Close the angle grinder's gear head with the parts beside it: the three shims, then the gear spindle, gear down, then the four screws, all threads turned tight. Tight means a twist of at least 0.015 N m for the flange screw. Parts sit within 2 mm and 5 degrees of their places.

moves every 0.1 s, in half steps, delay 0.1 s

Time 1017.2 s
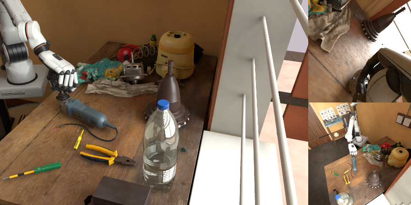C535 R406672512495596471599500483000t524556655i526577656m509562591r486558581l469559574e317584611

Rm500502498
Rt501503499i500498499m500500499r500501500
R500498502500498500500t500501500i500499500m500499501r500499501l500499501
R500500502502490500500t500499500i500501500
R500500502502472500500t500498500i500502500m500499501
R500500500500458500500
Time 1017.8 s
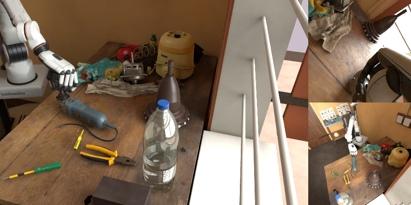C535 R406672512498596472600500493000t524555655i526578656m509562590r486559581l468558574e318585610

R500498500500454498500
R498498501502454499500i500501500m500499505r500499503l501499503
R498498500502452500500t500499500m500500509r500499506l502497504
R500500500502462500500m500500509r500499504l502497505
R500500500502482500500m500500503r500499508l501497504
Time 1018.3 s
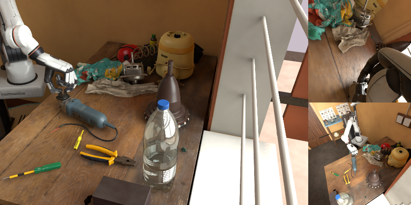C535 R407672512510596472594500534000t524554655i526580656m509562599r486557586l470555578e321587601

Rm499500503l500500502
R500498500500500500500m499500503r499501504l500500502
Rr499501502l500500502
R500500502m500500503r500500501l501500502
Rl501501502
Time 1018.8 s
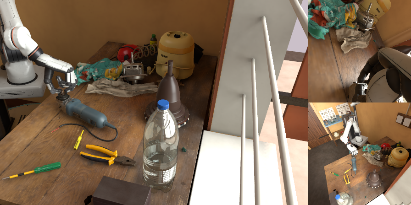C535 R407672512511596473593500536000t524553655i526580657m509561603r486557593l470555582e322587600

Rt500505500i500495500m500501503r500500501l500501503
R500498502500502500500
R500498502500510500500t500505500i500495500
R500500500500528500500t500501499i500499499
R500500500500542500500t501505496i501495496m500500497r500500497l501500497
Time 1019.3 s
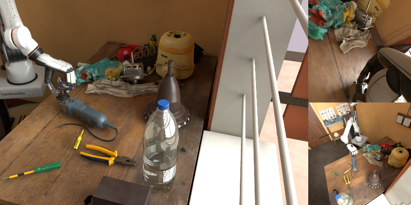C535 R407672512508596472596500526000t524556655i526577657m509562605r486557594l469556585e321586602

R500500500498548500500t502509495i502491495m500500495r500500496l501501496
R500500500498548501500t502510495i502490495r500500496
R500500502498548501500m500500495r500500496l501501496
R500498502498538500500m500500496r500500496
R500498502498518500500t503511494m500500496r500501496l501501497
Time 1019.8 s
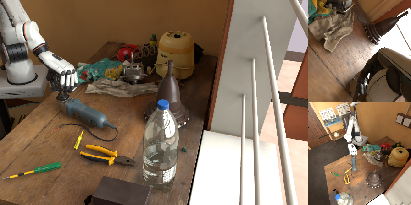C535 R406672512495596473599500484000t523556655i527576656m509562598r486557587l470557579e317585611

Rm500500496r500501496l500501497
Rt503510495i501492496m500500496r500501496l500501497
Rt503506497i501495498m500500496r500501496l500501497
Rt502505497i500496498m500501496r499501497l500501497
Rm500501497r499501497
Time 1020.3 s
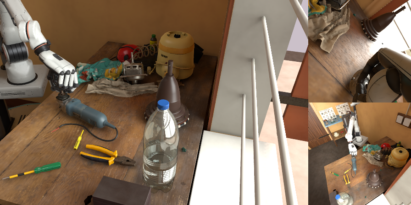C535 R406672512494596472598500482000t524555655i526576657m509562591r486558581l469559574e317584611

Rt501503498i500498499m500500499r500501499
Rt500501500i500499500m500499502r501500501l500499501
Rt500499500i500501500
Rt500498500i500502500
Rt500497500i500503500r500500501l501500501
Rt500497500i500503500
hold
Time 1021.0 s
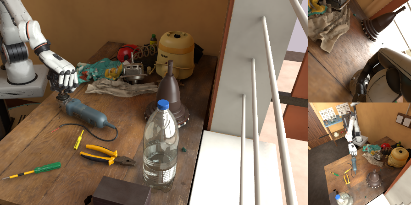C535 R406672512494596472598500482000t524553655i526579657m509562592r487558582l469558574e317584611

Rm500500502r499499502l500500502
Ri499501500m500500507r499500504l500498505
Rm500500509r499500505l501498505
R500496500t501500500m500500507r500500505l501498505
R500492500l500500502
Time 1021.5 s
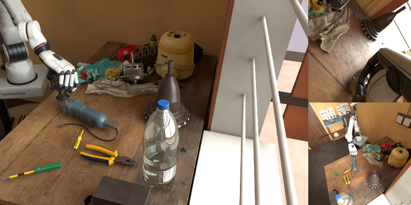C535 R406672512494596472598500482000t524552655i526581657m509561600r486558587l470556580e317584611

R500492502m500500503r500500503l500500503
Rr500500503
Rm499501503r500500503l501500502
R500498500r500499502l501500502
Rr500499502
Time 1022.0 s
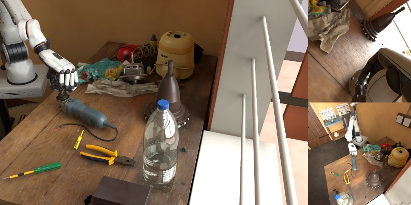C535 R406671512494596472598500482000t524552655i526581657m509562604r486557593l470556584e317584611

R500498502500496498500m500500501
R501496502499490498500
R501496504499484496500
R503498505499474494500
R505500505500470492500i501500500
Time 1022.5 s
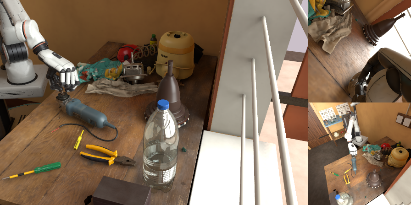C535 R407670513501596471600497495000t524552655i526582657m509561605r486557594l470556585e317585611

R505500503502472492500m499500501
R505498503502476492500
R503500503501480494500
R503500503501486496500i499499500m501500500
hold
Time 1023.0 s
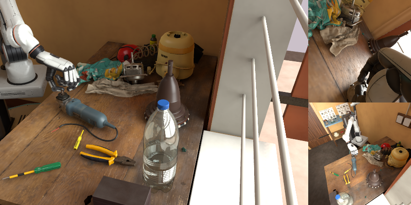C535 R409670513513595472598492516000t524552655i526582657m508561606r486557594l470556585e318585606

hold
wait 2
R498500501
R498502501
R500502502
R500502502
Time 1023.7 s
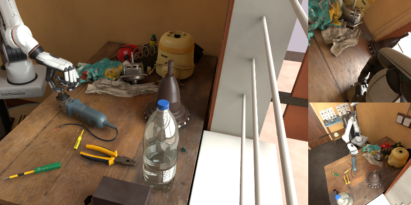C535 R409671513513595472598491516000t524552655i526581657m509561606r486557594l470556585e319585606

R500502502
R500504502
hold
R500498500
hold
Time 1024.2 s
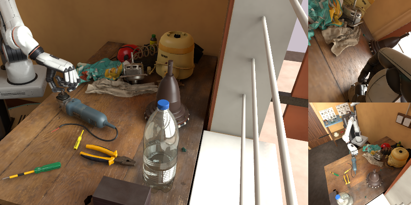C535 R409671513513595472598491516000t524552655i526581657m509561606r486557594l470556585e319585606

hold
hold
hold
Rt500501500
hold
hold
R500500502
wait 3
R496498499501500506500
R491496496500500510500t500499500
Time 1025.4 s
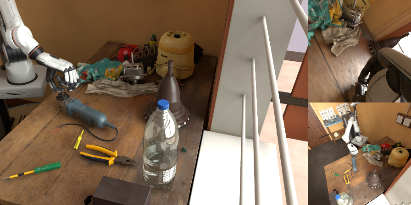C535 R409671513511596473598493516000t524553655i526581657m509561606r486557594l470556585e319585606

R489498495498500510500
R491502496498500510500
hold
hold
hold
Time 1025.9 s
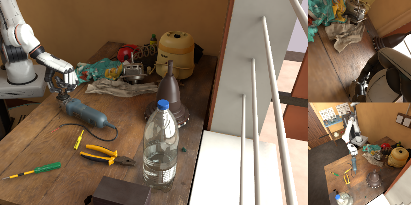C535 R407671512505596472599500516000t524552655i526581657m509561606r486557594l470556585e319586605

hold
hold
hold
R500500502
R500502502
R500502502
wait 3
Rt500505500i501494500
hold
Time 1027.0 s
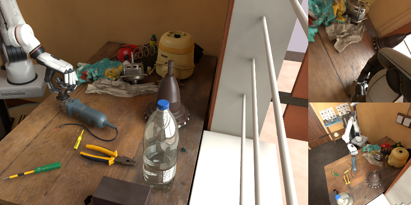C535 R407672512505596472599500516000t524552655i526581657m509561606r486557594l470556585e319585605

Rt500505500i501494500
Rt500500499i500499499
Rt500502498i500497498m500501497r500501497l500500498
Rm500499495r500500496l500500496
Rt500503498m500500495r500500496
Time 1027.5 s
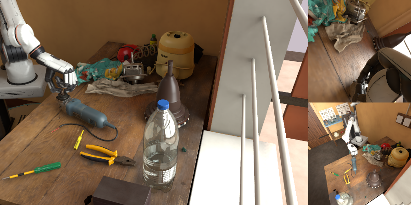C535 R407672512505596472599500516000t524555655i526576657m509562603r486557591l470556583e319586605

Rm500500495r500500496l501501496
Rt501503499m500500496r500501496l501501497
Rm500501497l500501497
Rr499501498
R498500501
R497500503
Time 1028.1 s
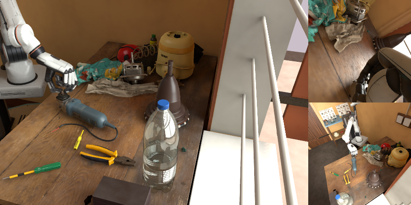C535 R407672512505596472599500516000t524555655i526576657m509563596r486558586l469557578e319585605

R497500505500506502500m500500499r500501499
R499500504500520502500t501503498i501496498l501500499
R499500504498528500500t501504498m500500497r500501498l501501498
R499500504498530500500i501495497m500501496r500501497l500501497
R500500502500532500500t501505498i501494497m500500496r500501497l500501497
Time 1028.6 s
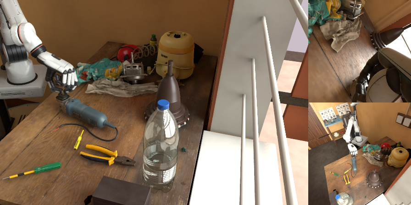C535 R406672512500596471600500501000t524555655i526577657m510563594r486559584l470558576e318585609

R500500502500532500500t501506498m500501497r500501497
R500500502498524500500t501506497m500501498r500502498l500501498
Rm500501498r499502498
Rt502506497
hold
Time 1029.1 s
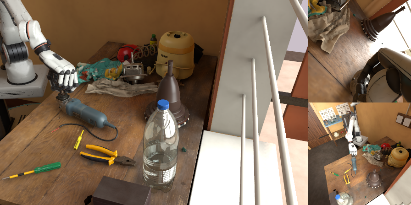C535 R406672513495596472598500481000t523555655i526577657m510564589r485561580l469560573e316584612

hold
Rt501503498i501497498
R498500501500496500500t499500500i500499500
R498500501500478500500t500499500i500501500
R498500501500460500500t500498500i500502500
R498500501500450500500t500497500i499503500
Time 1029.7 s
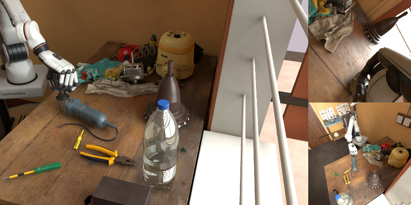C535 R406672513499596470600500497000t523554655i527578657m510564589r485561580l468560572e317585610

R498500500502446500500t500499500m500500501r500500501l500500501
R500500500502444499500i499502500m500499503r500499502l500499502
R500500500502446499500t501500500m500499508r501497505l501498505
R498498500502464500500m499501506r500499503l500499504
R500498500502486500500m499501505r501496505l501498506
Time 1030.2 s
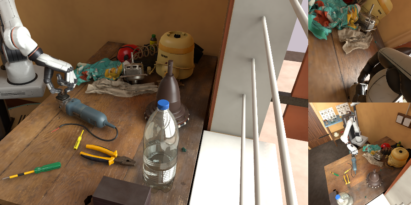C535 R407672513513595472590500543000t524553655i526581657m509563596r486559584l469558577e322587599

Rm500500503r500497505l501498504
Ri500499499m500500503r500497505l501498504
Rt500502500i500497499m500498508r500501507l501499504
R500500502502502500500t501505500i501494500r500501505
R500500502502504500500
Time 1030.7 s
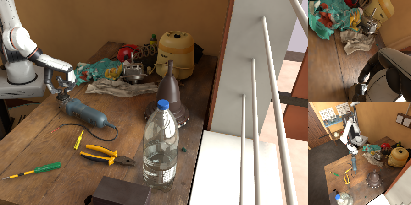C535 R407672513512596474590500543000t524555655i526579657m509561604r486557593l470555584e322587599

R500500500500522500500t501500500i500498500
R502500500498542500500t500501498i500499498m500500499r500501499
R501500502498552500500t501504497i501497497m500500496r500501496l500501497
R501500502498556500500t501506497i501496497m500499495r500500496l501501496
R501498502498554500500m500500495r500500496
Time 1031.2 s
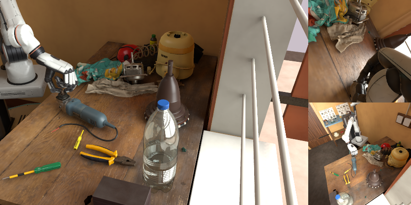C535 R406672513502596472600500507000t524555654i527577656m509561602r486557590l470556582e319585607

R500498502498550501500m500500495r500500496l501501496
R500498502496538501500m500500496r500500496
R501498502496518499500m500500496r500501496l500501497
Rm500500496r500501496l500501497
Rm500500496r499501496l500501497
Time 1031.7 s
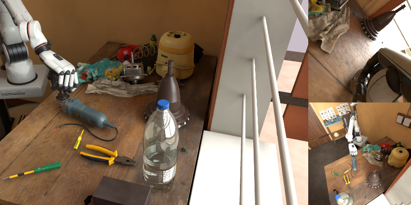C535 R406672513494596472598500480000t524556654i527577656m509561594r486558584l470558576e317584612

Rm500501496r499501496l500501497
hold
Rt501503499i500497499m500500499r500501500
R500498500500498500500t500501500i500499500m500499502r500500502l500499501
R498498501500488500500t500499500i500501500
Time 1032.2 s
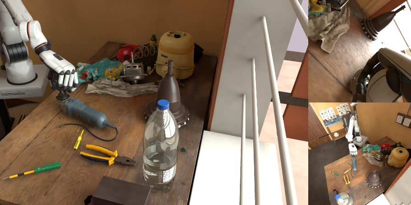C535 R406672513494596471598500481000t524555655i526577656m509562591r486559582l469558574e317584612

R498500501500470500500t500498500i500502500
R498500501500456500500
R498500501502450499500t500499500m500500503r500499502l501500502
R498498500502446499500i500501500m500500507r500499506l501499505
R498500500502444500500m500499506r500499506
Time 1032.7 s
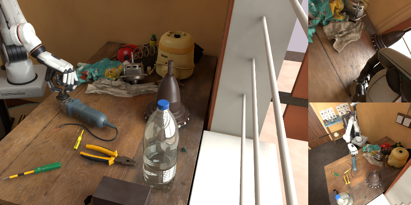C535 R406672513506595470598500521000t524554654i526579656m509561596r486557585l469557577e319585605

R498500500502448500500m500498505r500500506l500500504
R498500500504470499500m500500503r500500503l500500502
Rt501500500m500500503r500500503l500500502
Rm499501503r500500503l500500502
R500500502
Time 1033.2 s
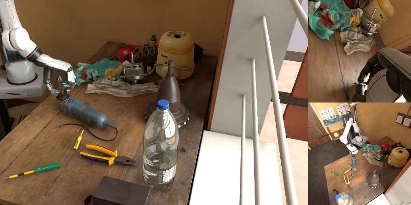C535 R407672513513596474590500544000t524554654i526580656m509560603r486557592l469557582e322587598

Rm500501502l501499502
Rm500502502l501499502
Rt500505500i500496500
R500498502498502501500
R500498502498518501500i500496500
R501500502500538500500t500500499i500499499
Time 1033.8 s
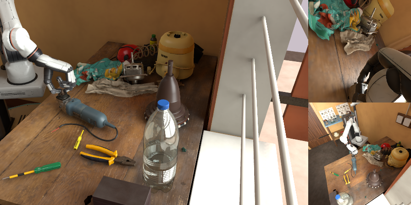C535 R407672513512596473591501542000t525556655i526578657m509562605r486557594l470556584e322587600

R501500502500552500500t500502498i500497498m500500499r500500498l500500499
R502500500498558500500t501505497i501495497m500500495r500500496l501500496
R502498500496556499500r500500496l501501496
R501498502498550500500m500500495r500500496l501501496
R501498502498542500500m500500496r500500496l501501497
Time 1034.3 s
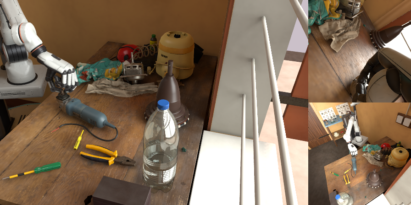C535 R406672513498596472600501494000t524556654i526577656m509562600r486557590l470557581e317585610

R500498500496524499500t502506497m500500496r500501496l501501497
Rm500500496r500501496l500501497
Rm500500496r500501496l500500497
Rm500500496r499501496l500501497
Rt501504498i500497499m500500498r500500498l500500499
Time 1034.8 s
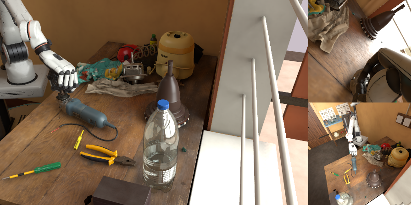C535 R406672513494596472598500479000t524556655i526577656m509562593r486558583l470558575e316584612

R500498502500498500500t500501500i500499500m500500502r500500502l500500501
R500500502500490500500t500499500i500501500l500500502
R498500501500474500500t500498500i500502500r500500502
R498500501500458500500
R498498501502448500500m500500503r500499502l501499502
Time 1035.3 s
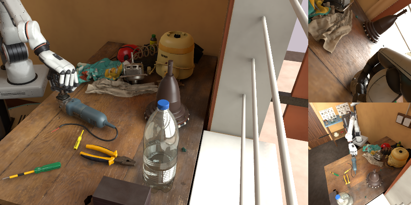C535 R406672513498595470600500493000t524554655i526579656m509562595r486558585l469558576e317585610

R498500500502444500500i500501500m500501505r500498504l500499502
R498500500502444499500m500501505r500498504l500499502
R498500500502446499500t501499500m500501505r500500503l500499502
R498500500504464501500r500500503l500500502
Rm499500503r500500503l500500502
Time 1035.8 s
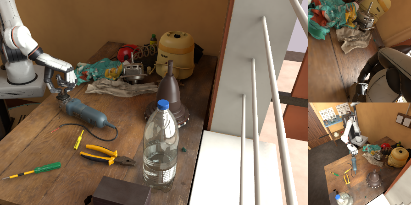C535 R407672513513595472590500543000t524553655i526580656m509563601r486556589l469557579e322587599

Rm499500502r499500503l500500502
Rm500499502l500500502
Rm500499502r500501502l501500502
Rt500502500i500498500l501499503
Rt500505500i500495500m500500501
R500498502500506500500
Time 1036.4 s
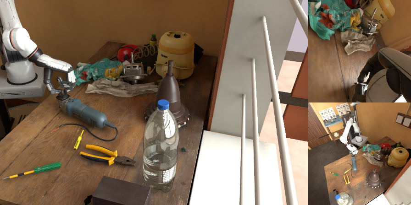C535 R407672513513596474590500545000t525555654i526578657m509562605r486557594l470556584e323587598

R501498502498524500500t500499500i500495500
R501500502498544500500t500501498i500498498r500500499l500500499
R502500500498556500500t501504497i501497497m500500496r500500496l500500497
R502500500498558500500t501507497i501496497l501501496
R500498502498554500500m500500495r500500496l501501496
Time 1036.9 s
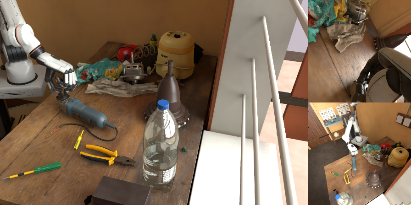C535 R406672513501596472600501506000t524555654i527577656m509562602r486557591l470556582e319585607

R500498502498550500500m500500495r500500496l501501496
R501498502496538499500r500500496
R501498502496518499500m500500496r500501496l500501497
Rm500500496r499501496l500501497
hold
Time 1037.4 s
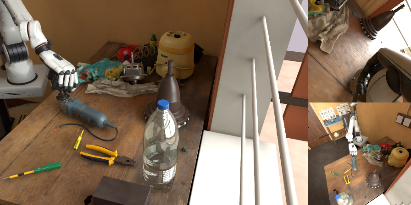C535 R406672513494596472598500478000t523555655i526577656m509562595r486558584l470558576e316584612

Rm500500496r499501496l500501497
Rt501503499i500498499m500500499r500501499l500500499
R500498500500498500500t500501500i500499500m500500502r500500501l500500501
R498500501500488500500t500499500i500501500
R498500501500470500500t500498500i500502500
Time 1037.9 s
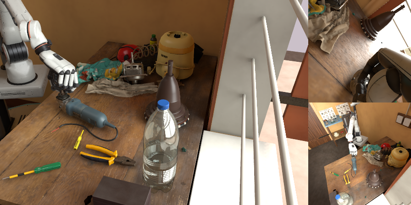C535 R406672513495596471598500482000t524555655i526577656m509562594r486558583l469559575e316584612

R498500501500456500500r500500501
R498498500502448500500i500502500m500500502r500500502l501499502
R498500500502444500500m500500503r500501505l500499502
R498500500502442499500t501500500m500501505r500500505l500499502
R498500501502446499500m499502505r500501505l500499502
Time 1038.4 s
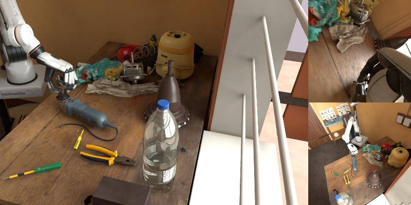C535 R407672513509595471595500531000t524554655i526580656m509562598r486558588l469557578e320586603

R498500500504466501500m499501505r500500503l500500502
Rr500500503l501500502
Rm500500502l501500502
Rm500499502r500499502l500500502
R500500502500500500500t500503500i500498500m500499503r500499502l501498504
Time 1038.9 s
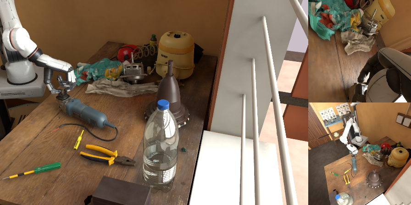C535 R407672513513596474589500545000t524554655i526580657m509563603r486558593l469557581e323587598

R500500502500502500500t500505500i500495500
R500500502500506500500l501499502
R501500502500526500500t500499500i500495500
R502500500500548500500t500501498i500498498m500500499r500500499
R502500500498558500500t501504497i501497497m500500496r500500496l500501497
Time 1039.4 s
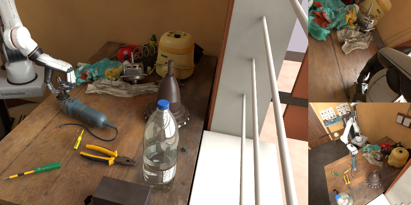C535 R407672513508596473596500527000t524555655i526577657m509562605r486557594l470555584e321586603

R501500502498560500500t502507497i501496497m500500495l501501496
R500498502496554501500m500500495r500500496
R500498502496548501500m500500495r500500496l501501496
R501498502498538500500m500500496r500500496
Rm500500496r500501496l500501497
